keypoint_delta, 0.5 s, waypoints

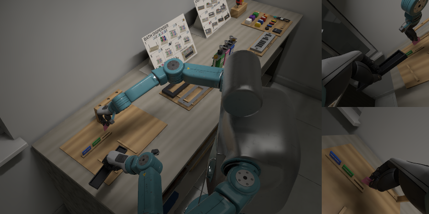R -271 1038 895, -1 100 1, -87 -2 50, 1, tips 15 38 125, 25 53 126, 7 55 125. L -181 912 563, -33 93 15, 86 36 -37, 0, tips 15 -39 124, 25 -53 126, 6 -55 125. Base. Camera 1139, 0 72 70, 100 -1 0

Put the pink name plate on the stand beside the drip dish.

R567347556503499506507500486t501506498i499496499m500498500 L500500500t502487496i498507497m500506497 B500500500
